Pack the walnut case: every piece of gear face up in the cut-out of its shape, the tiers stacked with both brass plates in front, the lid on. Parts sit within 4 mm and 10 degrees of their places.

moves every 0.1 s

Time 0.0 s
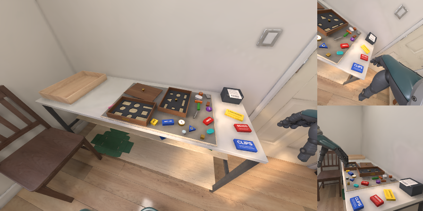C541 R598573293499600500538501593096t515488623i521606624m504606625r487607622l472604602e601510189 E522541

R499499500
B503501504
R498500499 B512505514
B524512529
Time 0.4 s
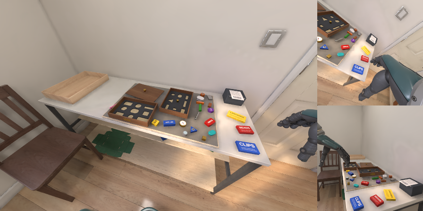C541 R598573293499600500538500593096t515488623i521606624m504606625r487607622l472604602e601510188 E522541

B536518544
B545523555
B550525562
B553527565
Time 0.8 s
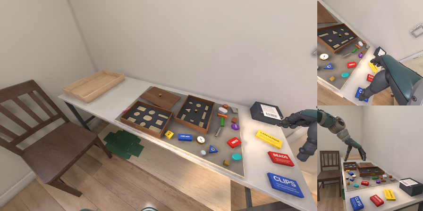C541 R597573293499600500538501593096t515488623i521606624m504606625r487607622l472604602e600510183 E522541

B553527566
B550526562
B544523556
B536519545
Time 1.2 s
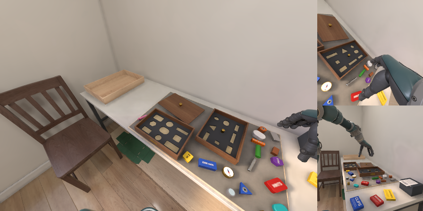C541 R597573292499600499538501593096t515488623i521606624m504606625r487607622l472604602e601510184 E522541

B526513533
B514507518
hold
hold
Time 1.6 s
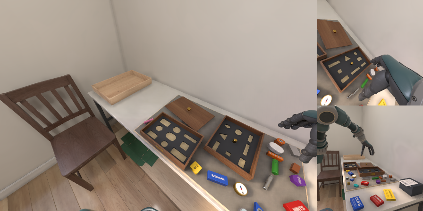C541 R598573292499600499538501593096t515488623i521606624m504606625r487607622l472604602e601510188 E522541

hold
hold
hold
hold
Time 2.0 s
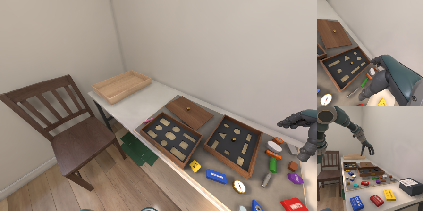C541 R598573293499600499538501593096t515488623i521606624m504606625r487607622l472604602e601510189 E522541

hold
R499499499
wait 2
E499500
E484503
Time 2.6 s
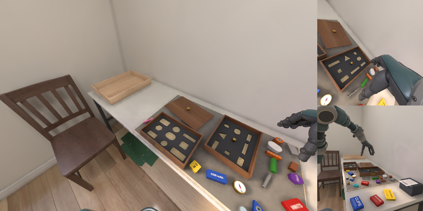C541 R598573293499600500538501593096t515488623i521606624m504606625r487607622l472604602e601510189 E522541

E456509
E422517
E396522
E387524
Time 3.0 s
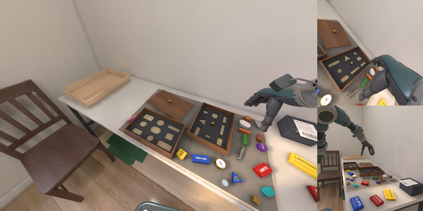C544 R578572317499600499513501599096t515488623i521606624m504606625r487607622l472604602e608509217 E507544

E398522
E427516
hold
hold
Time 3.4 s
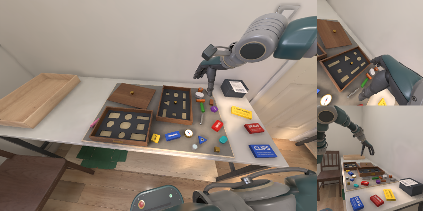C549 R544570339499600499479501598096t515488623i521606624m504606625r487607622l472604602e606507256 E488548

hold
hold
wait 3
Rm500498500
Ri498500500m500481499r500489501l500498501
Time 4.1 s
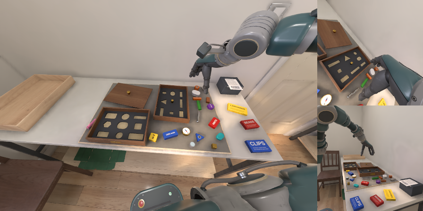C549 R540570341500600499475501597096t515488623i521606624m504605625r487606622l472604602e605507260 E486549

Ri496500500m500456485r500458494l502476507
Ri495500500m502444462r502436467l506446496
Rm502458456r503448447l507438468
Ri498500500m502481468r502475456l504461454
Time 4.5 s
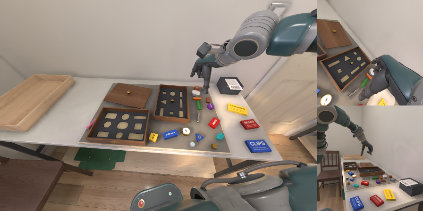C549 R540570341500600499475501597072t515488623i516604624m506545586r490540581l478542588e605507260 E486549

Rl502488462
Rm500499493
Rm500500495r500501495l501501494
R500499499l500500498
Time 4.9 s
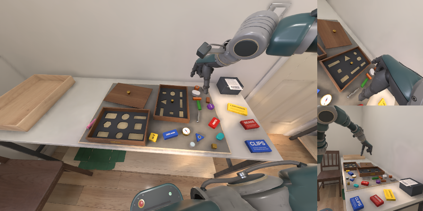C549 R540570341500600499475501597072t515488623i516605624m506544575r490540568l479539560e605507260 E486549

R503499499
R508498500
R513498501
R518498501
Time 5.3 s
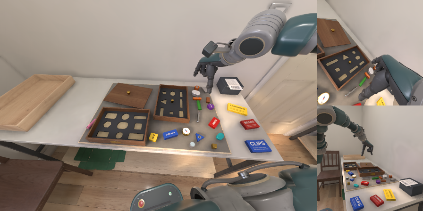C549 R544569342500600499475501597072t515488623i516605624m506544574r490540567l478539560e607510258 E486549

R522499501500499500500
R525500500499498499500
R527502500498497500500
R527505500498496500500e515529492
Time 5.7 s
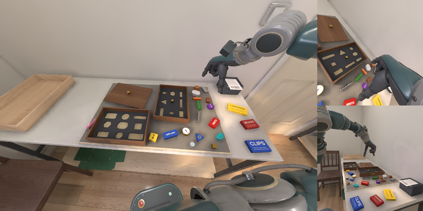C549 R555570342499600497472502596072t515488623i516605624m506544574r490540566l478539560e612518254 E486549

R525508499497494501500e515534495
R521511499497491501500e514537499
R517514500497488501500e512537502
R511516500497486501500e509537507
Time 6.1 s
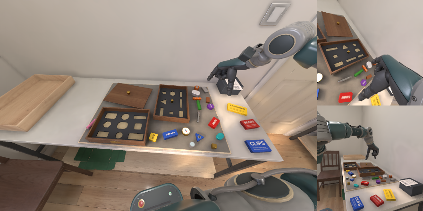C549 R564575342498600493458505591072t515488623i516605624m506544574r490540566l478539560e618533254 E486549

R505517501497483502500e506536511
R499517502498480502500e503534515
R494516504499479501500e500532521
R488513505499477500500e498528524
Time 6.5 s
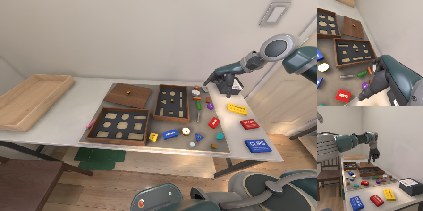C549 R563582344498599490434506575072t515488623i516605624m506544574r490540566l478539560e619548260 E486549

R484511505500476500500e495522526
R482509506501475500500e493519526
R481506506502476500500
R481503506503477499500
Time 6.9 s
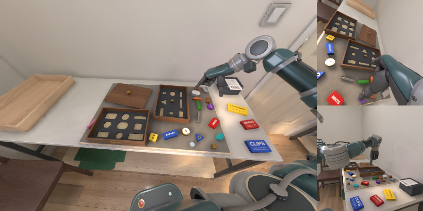C549 R556586346501600491412505547072t515488623i516605624m506544574r490540566l478539560e616557272 E486549

R482500505503478499500
R483498505503480499500e490503523
R484497504503483499500
R487496503503486498500
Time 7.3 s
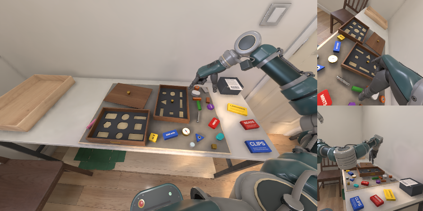C549 R550585349505600497402505521072t515488623i516605624m506544574r490540566l478539560e612560282 E486549

R490498501502488498500
R493497502502491499500
R495498501501495500500e500488503
R497499499e504479497
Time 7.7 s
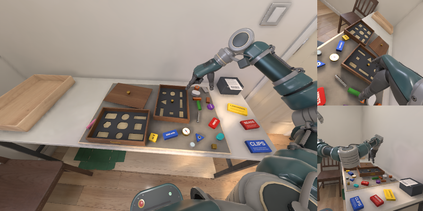C549 R547585350507600499401507510072t515488623i516605624m506544574r490540566l478539560e609560286 E486549

R500498498501500500500e504486496
hold
R499500499
hold
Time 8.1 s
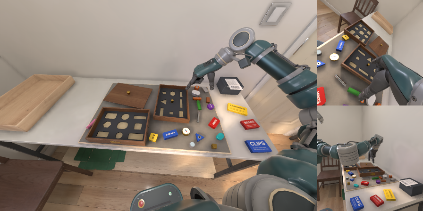C549 R547585350507600500401507509072t515488623i516605624m506544574r490540566l478539560e610556285 E486549

hold
R499499498
R499498497
hold
hold
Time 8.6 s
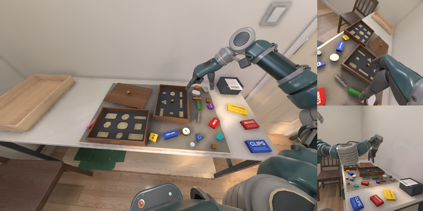C549 R547584350507600500401507509072t515488623i516605624m506544574r490540566l478539560e610556285 E486549

R499500499
hold
R499501499t500504501i500497501
R501504500t500509501i500491501
R505510502500499499500t500511501i500489501
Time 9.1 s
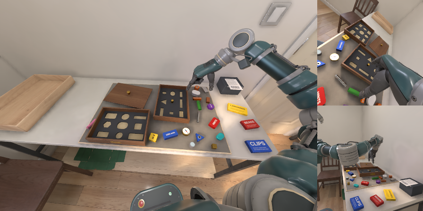C549 R548586350507600500401507509062t515494624i516599625m506544574r490540566l478539560e610556285 E486549

R510518505t500513500i500488500
R513526507500499499500t500512500i500488500
R517533509500499499500t499513500i499487500
R518537510500498499500t500514500i500487500
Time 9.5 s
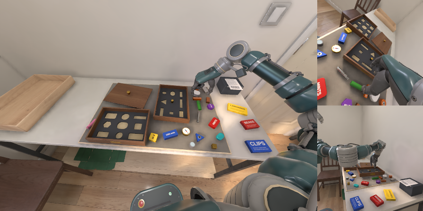C549 R553596353508600499401508508042t515507624i515585625m506544574r490540566l478539560e611558284 E486549

R517534510t500513500i500487500
R514527508500499499500t500511500i500489500
R509518505t500508500i500496500
R505511502501499499500t500501500i500496500
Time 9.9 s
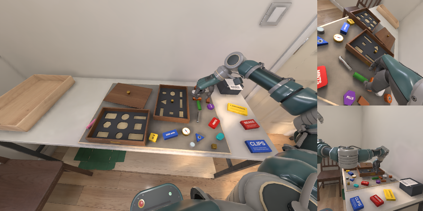C549 R559608357509600499401509506021t515522624i515573625m506543574r490540566l478539560e610560284 E486549

Rt500502500
Rt500503499i500494499r500500499l501500499
Rt500499500i499500500l501500500
Rt500503500i500497500
Rt500499501i500502501
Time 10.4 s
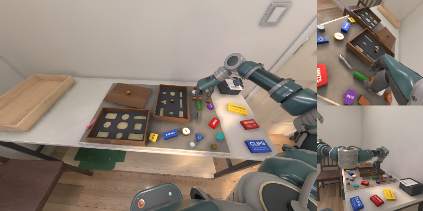C549 R560609357509600500401509505018t515523624i515569625m506543574r490540566l479539559e610561284 E486549

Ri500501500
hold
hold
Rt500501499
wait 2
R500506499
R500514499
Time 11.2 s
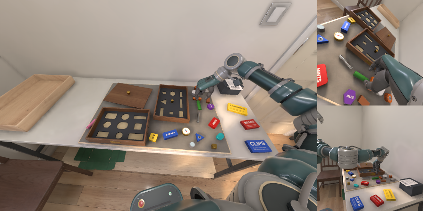C549 R560610357509600500401509505018t515524624i515571625m506544574r490540566l479539559e610561284 E486549

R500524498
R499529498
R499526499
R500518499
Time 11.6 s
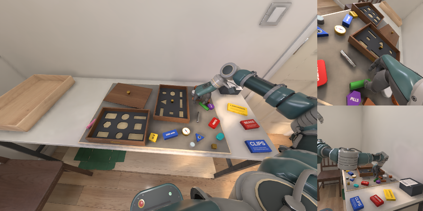C549 R559620357509600500401509505019t515523624i515571625m506544574r490540566l479539559e610563284 E486549

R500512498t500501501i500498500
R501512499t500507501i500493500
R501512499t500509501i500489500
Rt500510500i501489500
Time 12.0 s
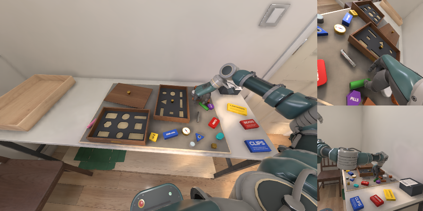C549 R560620358510599501401510506016t515525624i515567625m506543574r490540566l479539559e610563286 E486549

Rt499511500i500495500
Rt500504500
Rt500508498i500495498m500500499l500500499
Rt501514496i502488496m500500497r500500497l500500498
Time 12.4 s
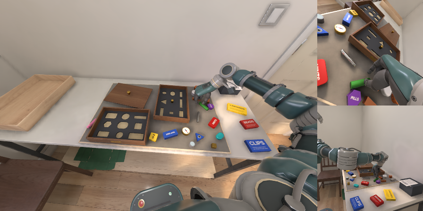C549 R560620358511599501401511506009t515527625i516559625m506544574r490540566l479539559e610563286 E486549

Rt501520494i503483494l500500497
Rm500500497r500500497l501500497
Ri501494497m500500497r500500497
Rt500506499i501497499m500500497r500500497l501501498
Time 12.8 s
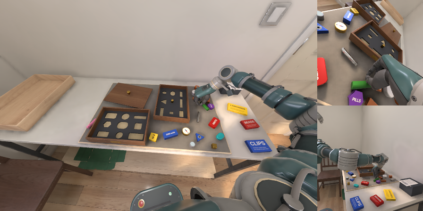C549 R560623357510600499401510505000t516538622i518549622m506544570r490540562l479539556e610564284 E486549

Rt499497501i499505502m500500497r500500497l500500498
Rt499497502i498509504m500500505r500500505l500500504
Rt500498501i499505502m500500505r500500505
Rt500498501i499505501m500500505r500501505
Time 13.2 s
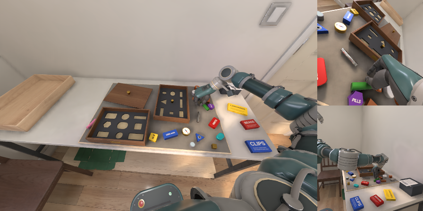C549 R560623357509600500401509505000t515536623i516555625m506543571r490539563l479539557e610564284 E486549

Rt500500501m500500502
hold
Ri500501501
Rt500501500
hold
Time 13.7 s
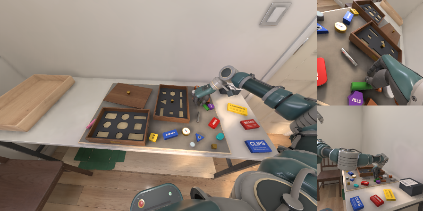C549 R560623357509600500401509505000t515536625i516558626m506543574r490540566l479539559e610564284 E486549

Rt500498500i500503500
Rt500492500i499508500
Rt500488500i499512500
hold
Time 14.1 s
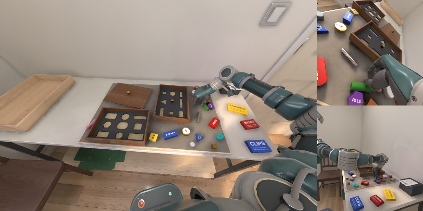C549 R560623357509600500401509505009t515530625i516565626m506543574r490540566l479539559e610564284 E486549

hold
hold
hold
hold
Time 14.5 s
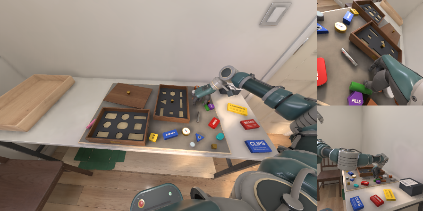C549 R560623357509600500401509505018t515524625i515570626m506543574r490540566l479539559e610564284 E486549

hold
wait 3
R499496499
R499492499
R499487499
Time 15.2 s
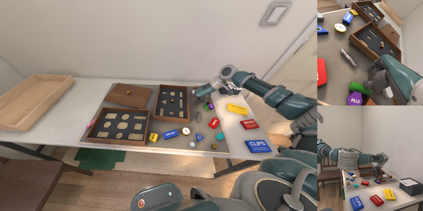C549 R560621357509600500401509505018t515524625i515570626m506543574r490540566l479539559e610563284 E486549

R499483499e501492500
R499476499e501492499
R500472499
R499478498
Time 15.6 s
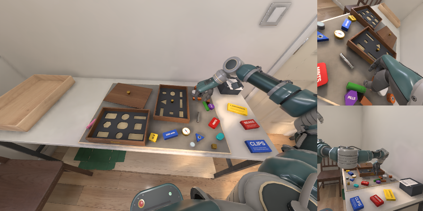C549 R560612357509600500401509505018t515524625i515570626m506543574r490540566l479539559e610561284 E486549

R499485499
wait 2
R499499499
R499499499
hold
